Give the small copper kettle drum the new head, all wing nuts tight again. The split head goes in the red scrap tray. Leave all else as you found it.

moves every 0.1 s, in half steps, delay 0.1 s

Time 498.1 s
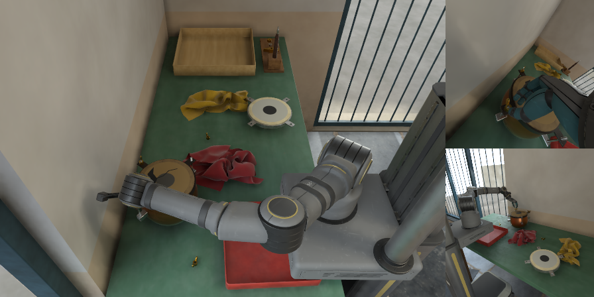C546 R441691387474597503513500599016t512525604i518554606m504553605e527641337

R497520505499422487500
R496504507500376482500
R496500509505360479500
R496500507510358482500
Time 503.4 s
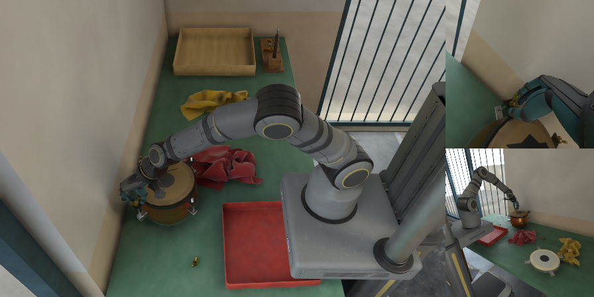C546 R440696388500600504401501484017t513525604i518555605m504553605e527603382

R500496500511410507500
R501500502503462503500i500498500
R501504502495534497500
R502506500485592492500
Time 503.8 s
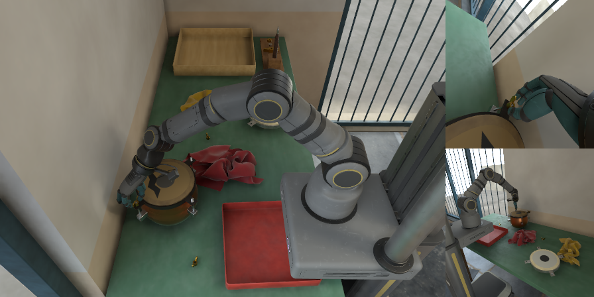C546 R439695388493599509420500440017t514524605i518554605m504553605e525604389

R502510499481626493500
R502510499480628497500
R499506498485600501500i500501500
R498500500491566502500
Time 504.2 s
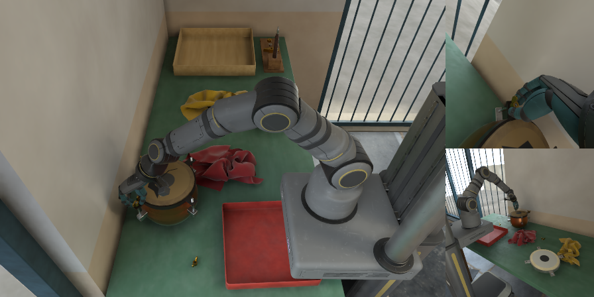C546 R440697387501600499400501506015t513525605i518552605m504553605e527604371

R498500501496534501500
R499500504
hold
hold
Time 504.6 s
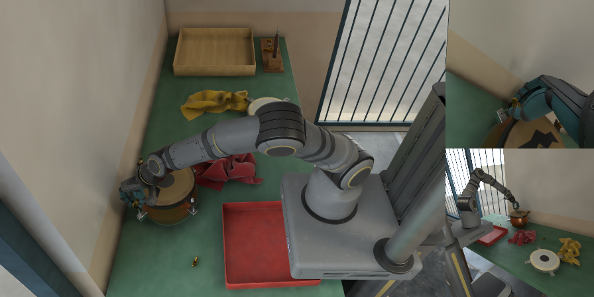C546 R440697387499600496404501528015t513525605i518553605m504553605e527606365

hold
Rt500505500i500496500m500495500
hold
Rt500505500i500496500m500494500
Rt500500499i499496500
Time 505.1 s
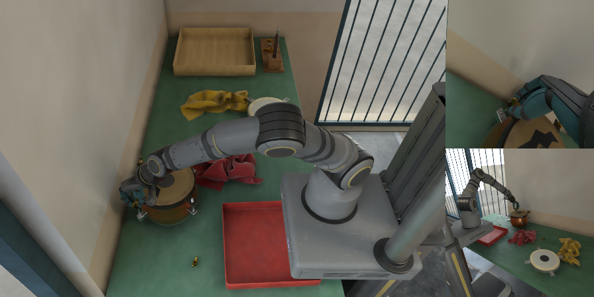C546 R440697387499600496404501527009t513528605i518550605m504550606e527606365

Ri499496500m500499499
Ri500495500
Rt500504500i500499500m500497499
Rt500508499i500498499m500496499
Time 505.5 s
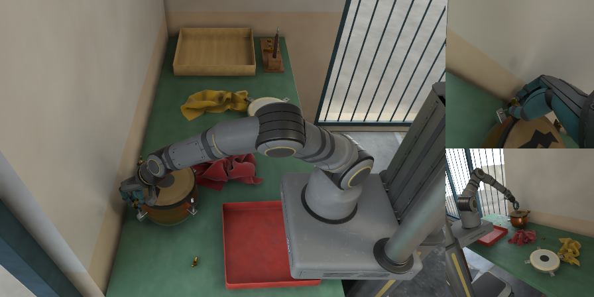C546 R439697387499600496404501527009t513527604i518547606m504549606e527606365

Rt500509498i499497498m500495499
Rt500509497i500496498m500495498
R500500500504482501500m500494498
R500502500508452500500t500508498
